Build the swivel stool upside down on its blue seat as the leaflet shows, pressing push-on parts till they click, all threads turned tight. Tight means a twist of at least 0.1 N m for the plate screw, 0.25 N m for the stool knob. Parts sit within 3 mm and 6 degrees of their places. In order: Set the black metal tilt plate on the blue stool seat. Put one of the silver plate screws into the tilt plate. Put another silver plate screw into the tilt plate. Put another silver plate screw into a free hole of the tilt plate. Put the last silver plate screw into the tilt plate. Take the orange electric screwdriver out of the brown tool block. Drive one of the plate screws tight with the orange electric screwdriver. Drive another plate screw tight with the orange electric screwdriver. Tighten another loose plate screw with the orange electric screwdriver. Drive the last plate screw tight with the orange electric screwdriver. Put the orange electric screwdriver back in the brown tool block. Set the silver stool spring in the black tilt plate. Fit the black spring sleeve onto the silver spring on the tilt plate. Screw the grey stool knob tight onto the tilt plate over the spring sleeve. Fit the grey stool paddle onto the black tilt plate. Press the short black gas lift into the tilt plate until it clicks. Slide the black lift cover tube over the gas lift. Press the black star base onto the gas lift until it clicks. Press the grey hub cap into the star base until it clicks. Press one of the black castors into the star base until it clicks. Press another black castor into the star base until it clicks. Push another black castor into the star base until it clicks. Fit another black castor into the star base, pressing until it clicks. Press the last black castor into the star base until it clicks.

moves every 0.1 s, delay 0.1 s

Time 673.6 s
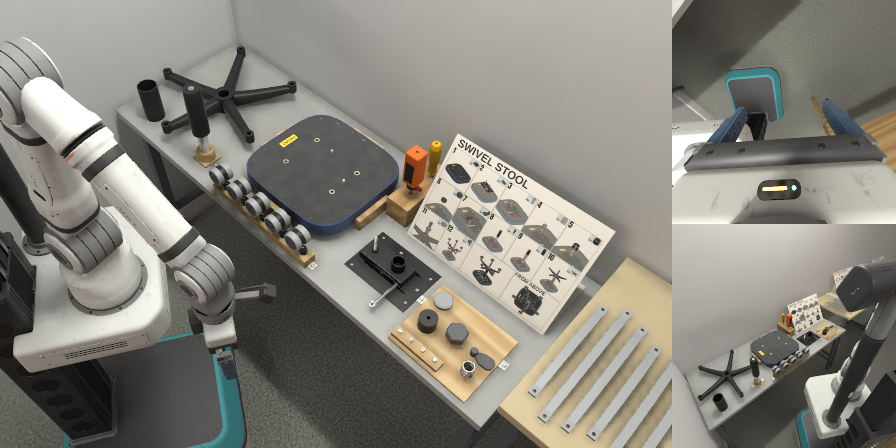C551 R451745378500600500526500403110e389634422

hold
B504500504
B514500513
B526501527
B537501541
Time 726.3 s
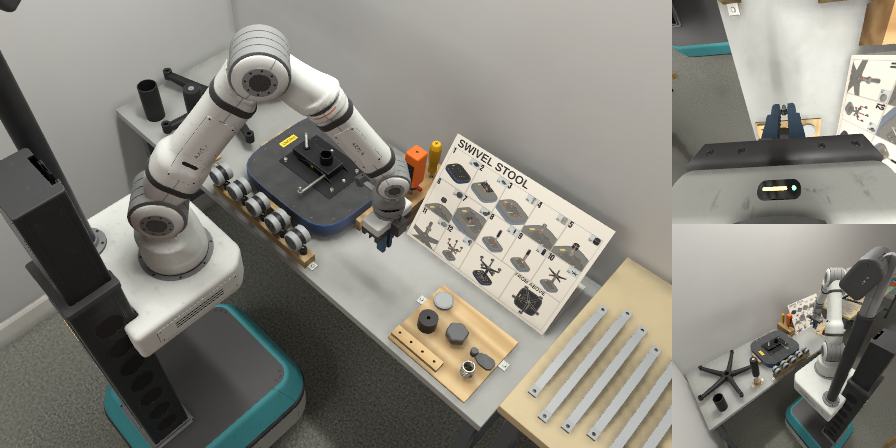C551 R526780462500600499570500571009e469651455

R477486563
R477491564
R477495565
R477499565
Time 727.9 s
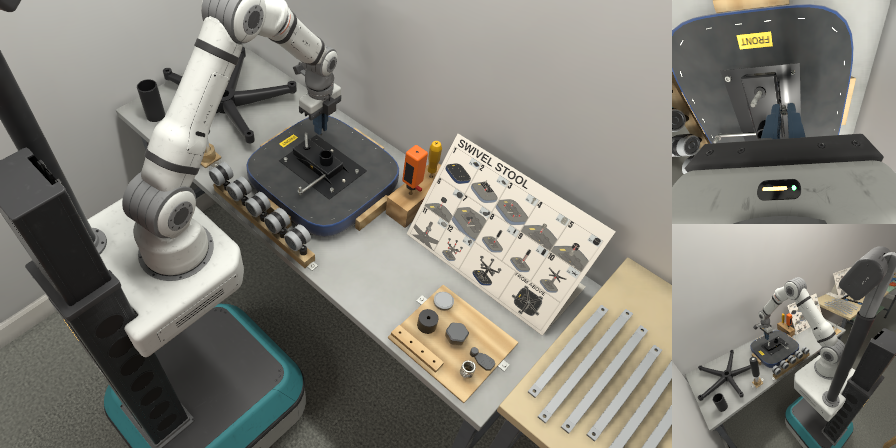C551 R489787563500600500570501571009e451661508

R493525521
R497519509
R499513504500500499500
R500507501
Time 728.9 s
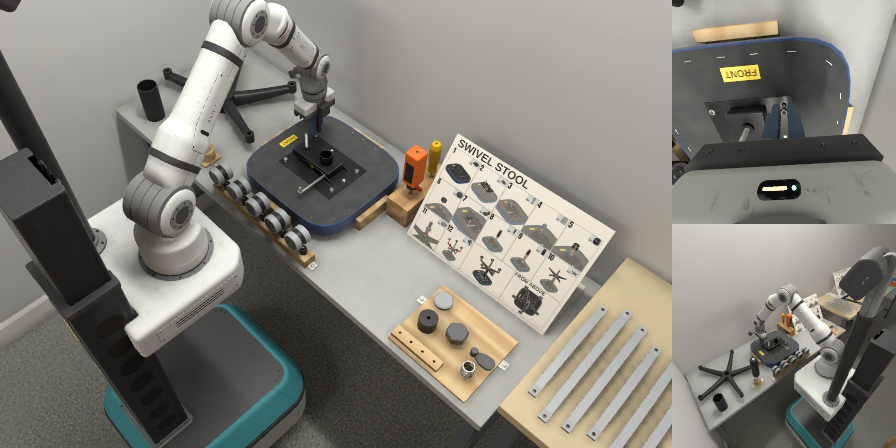C551 R486797571500600500570500571009e452671518

R501501499501500500500
R501503498
R501504498501500499500
R500505499
R500506500
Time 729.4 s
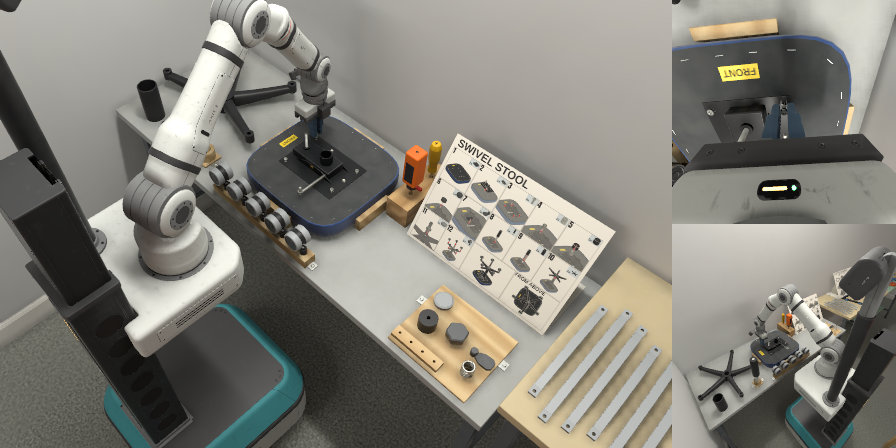C551 R486798571501600501570499571009e452671518

R500506500
R500506500
R500506500
R500506500
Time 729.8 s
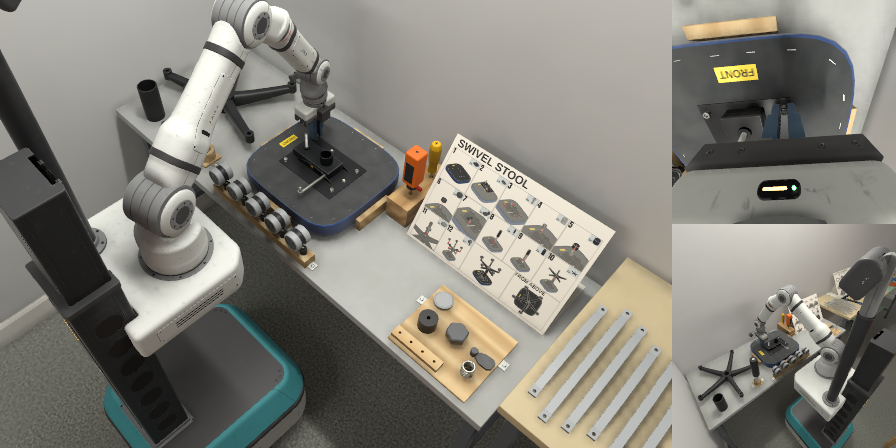C551 R486801571501600501570498571009e453673519

R500506500
R500506500
hold
R500500500
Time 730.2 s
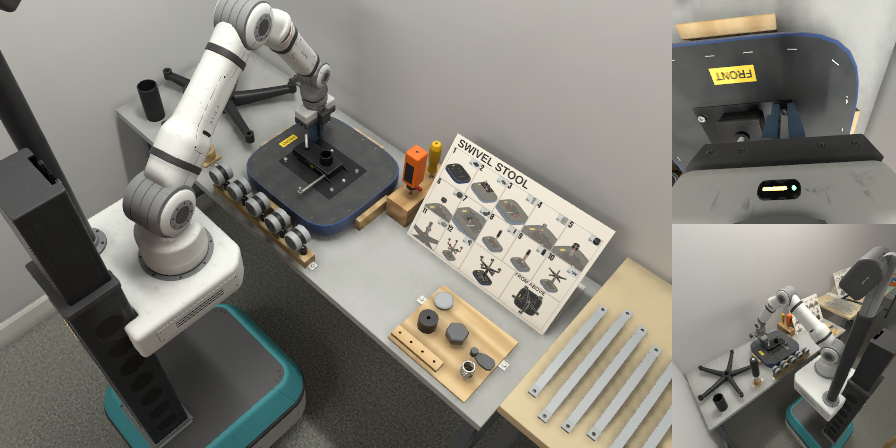C551 R486802571501600501570498571010e453674520

hold
hold
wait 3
R499500500500500500512
hold
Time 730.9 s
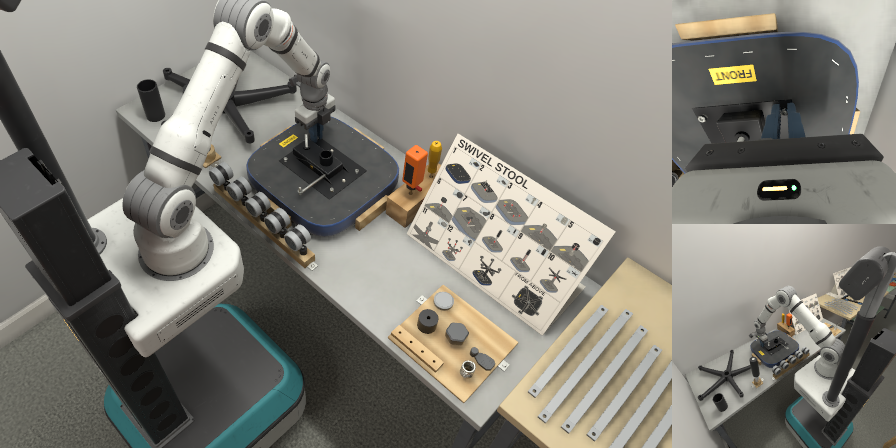C551 R486802571501600501570498571009e453674520

hold
hold
hold
hold
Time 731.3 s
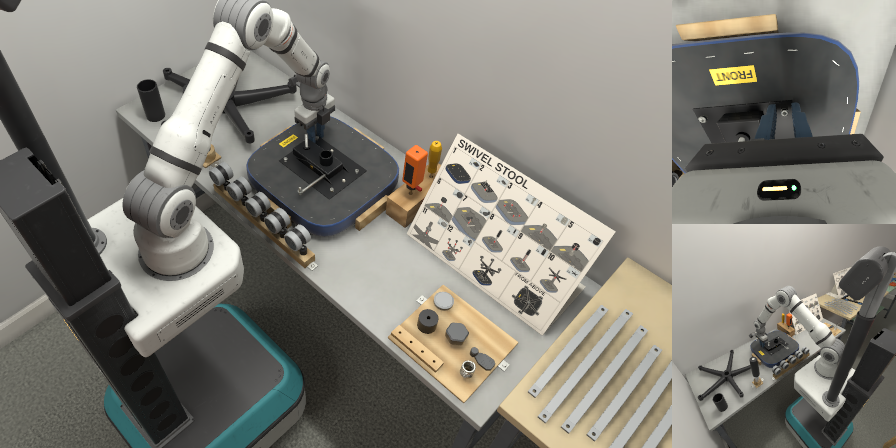C551 R486803571501600501570499571021e453674520

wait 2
R500492500
R501482499500501500500
R507467496500506500500
R514456492500512500540
R526452486500519500540
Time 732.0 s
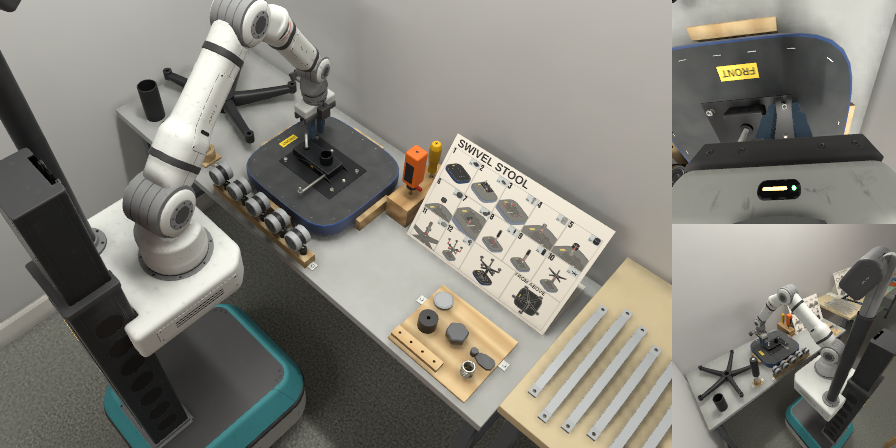C551 R487796570501600501572498569021e452670517

R536455479500524501540
R542461474500527501537
R543464472500529500500
R541465470499531500500
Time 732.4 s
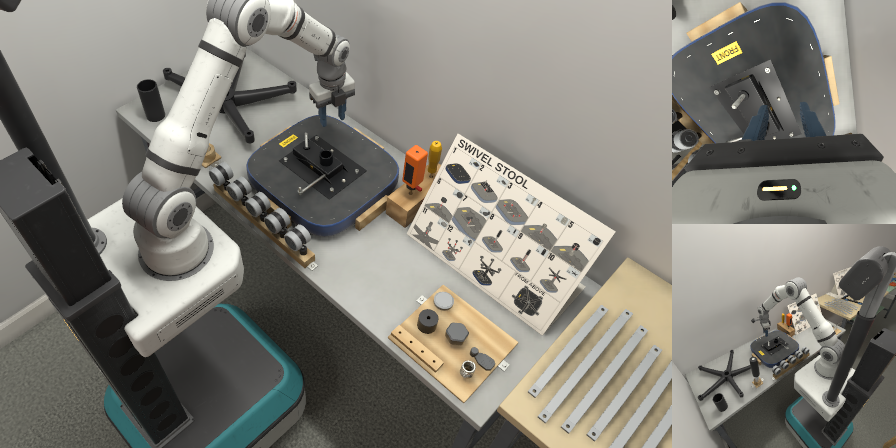C551 R500778563501600501590499543049e454661506

R540465467499532500500
R539466465499533500500
R537468463500533500500
R538472462500532500500
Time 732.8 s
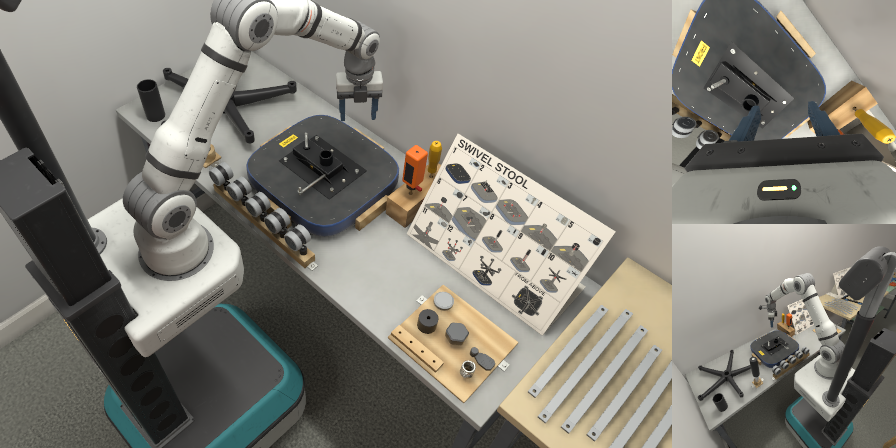C551 R516764550501600500600499500068e458657496

R540476460500531500500
R543480459499530500500
R544484458499528500500
R543493460500524500500
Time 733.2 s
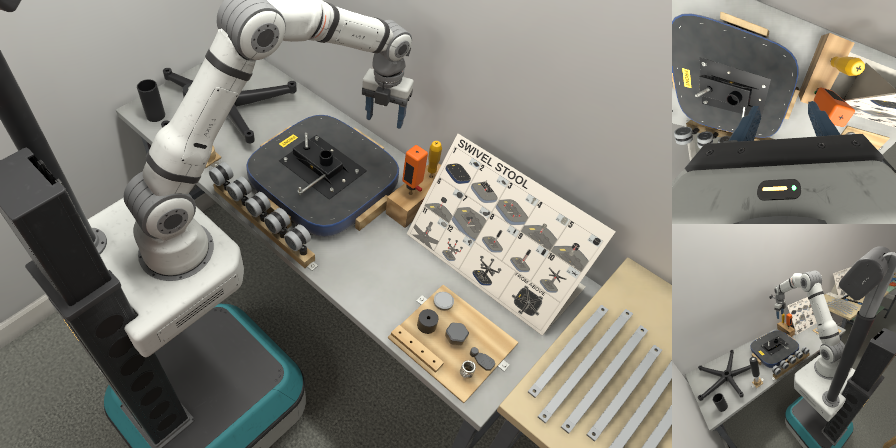C551 R532753534500600500590500457068e463655487

R539502464500520500500
R528511474500514500500
R516515485499509500500
R506514494
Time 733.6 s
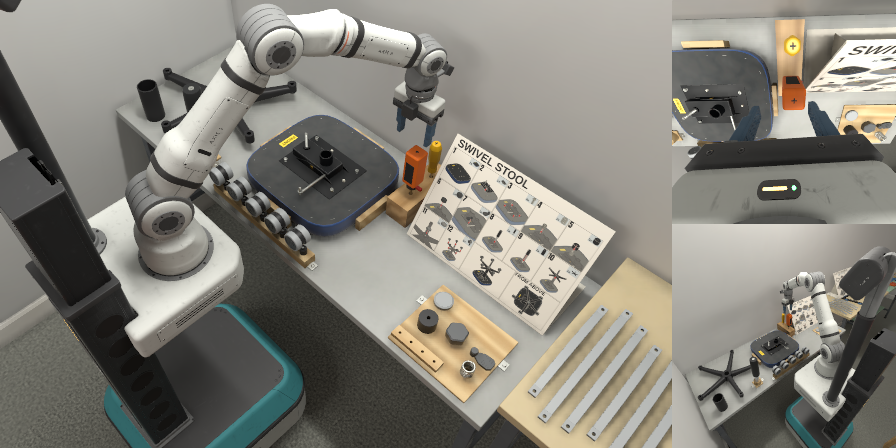C551 R547753519500600500574501433068e471659481

R502510498500502499500
hold
R500502500500500500500
hold
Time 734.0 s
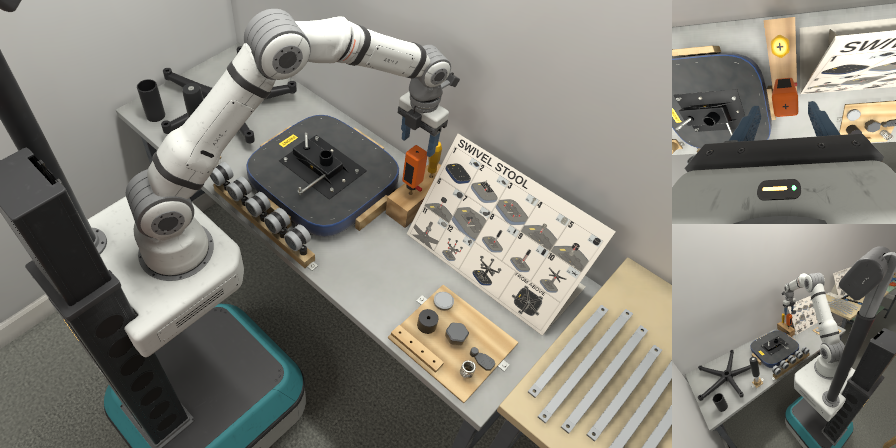C551 R549758518500600500571500430068e473661481

hold
hold
R499506498
R500515497501500500500
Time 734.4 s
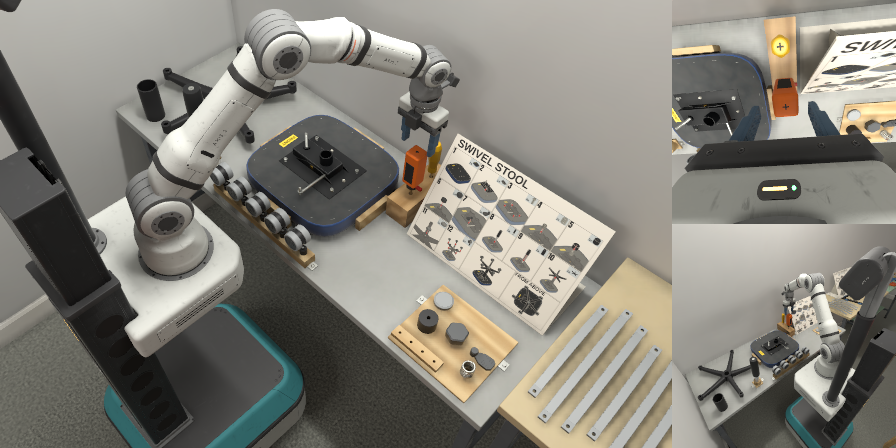C551 R549758518500600500571500430068e473661481

R500527497
R500535499
R499538500
R499537500
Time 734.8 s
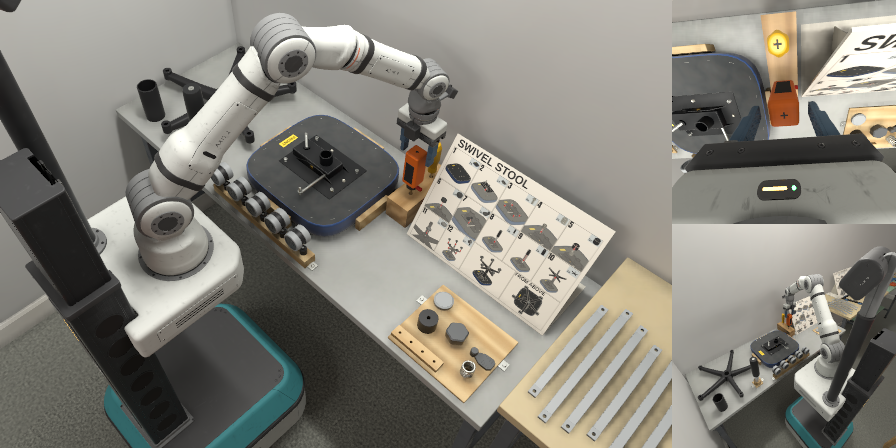C551 R549767517500600501571501430068e476664482

R499529500
R499520500
R500509500
R500503500
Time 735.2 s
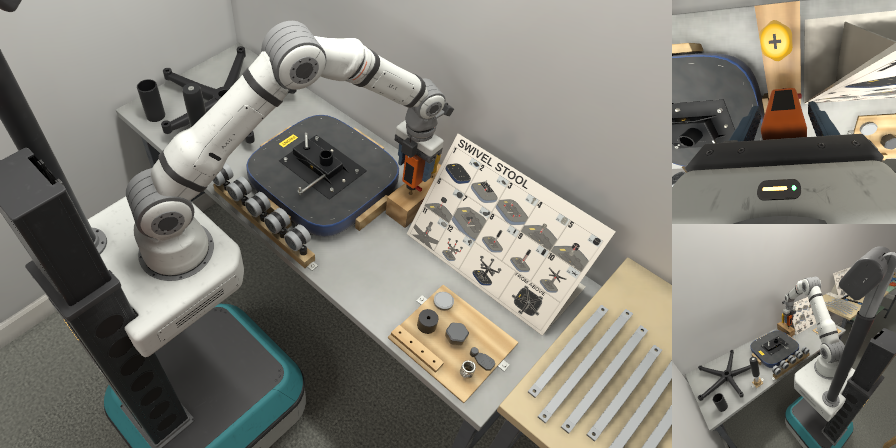C551 R549780517500600501571501430068e480669484

hold
R500499500500500500460
R500499500500500500460
R500499500500500500460
hold
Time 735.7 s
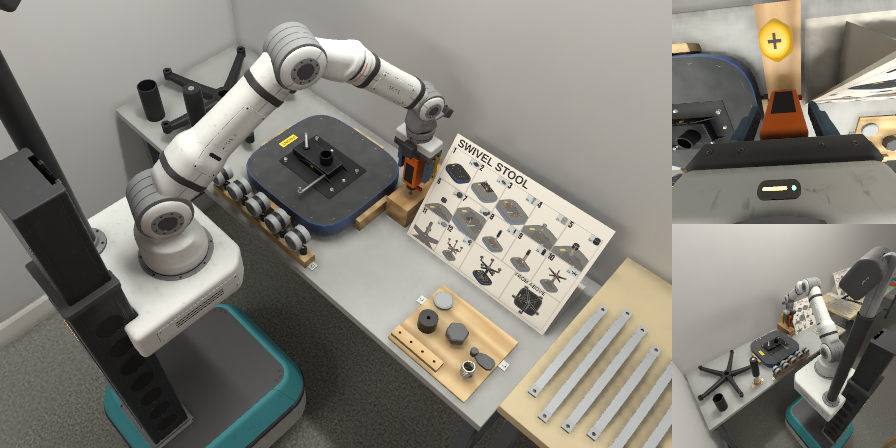C551 R549780517500600501571501430068e480669484

R500500500500500500460
R500500499500500500460
R500500499500500500460
R499500500500500500490
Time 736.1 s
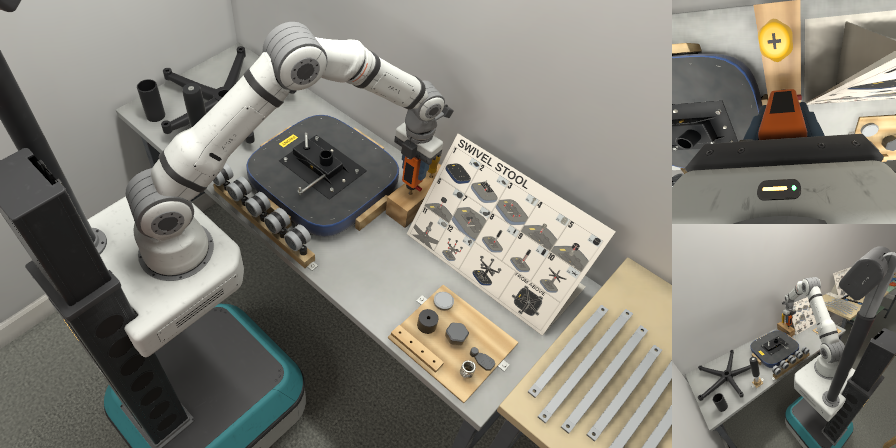C551 R549780517500600501571501430042e480669484

R499500500500500500490
R500500500500500500490
hold
hold
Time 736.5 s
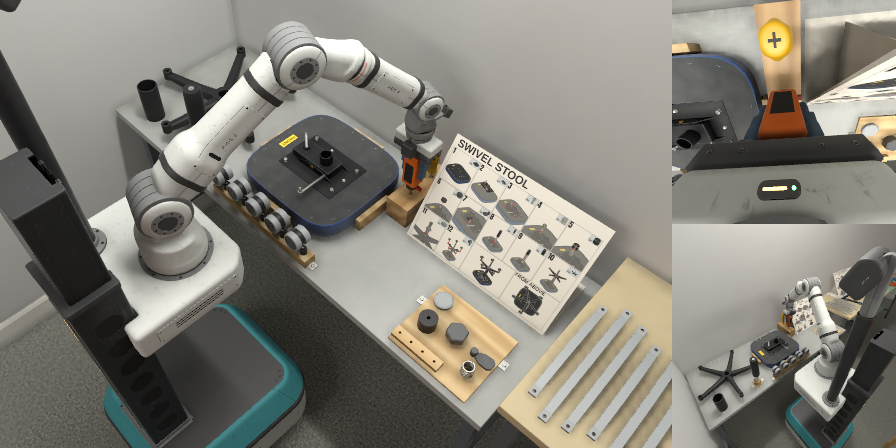C551 R549780517500600501571501430042e480669484

hold
hold
R500488500
R500473500
R500454500
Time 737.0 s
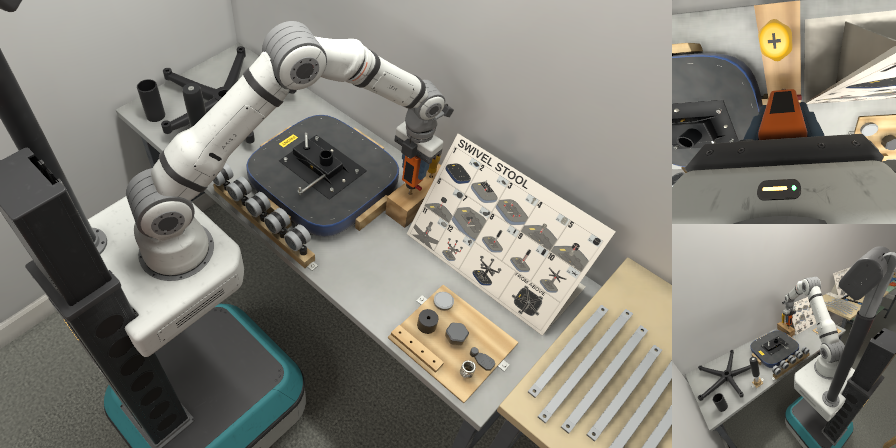C551 R549778517500600501571501430042e480669484

R498446501
R493450505
R483462511
R469474520
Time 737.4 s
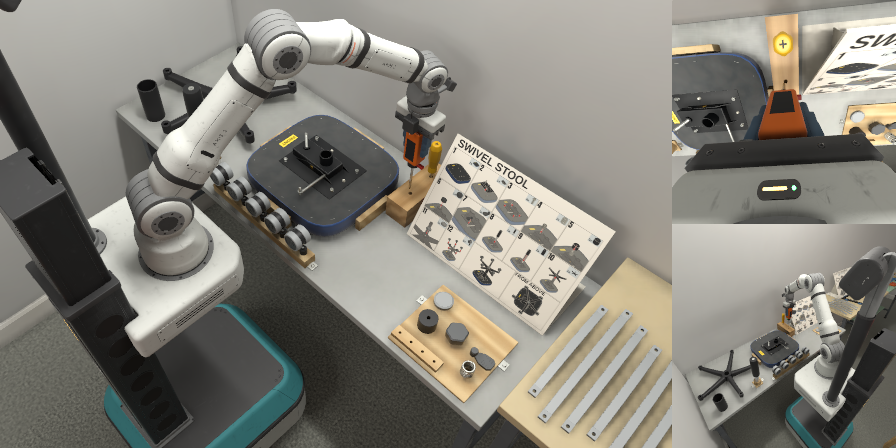C551 R547759518500600501571501430042e473661481

R456481527
R448489532499500500500
R447497532
R452506530
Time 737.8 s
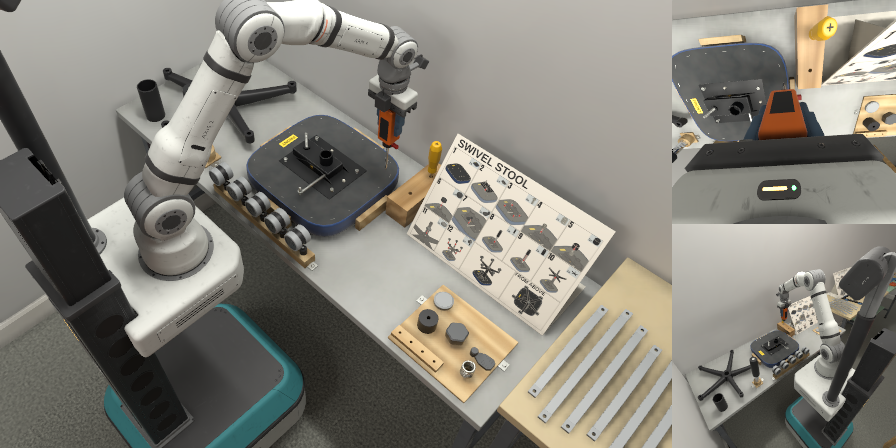C551 R529753529500600500571500430042e462653483

R459512525
R471515517
R484515509
R494512503
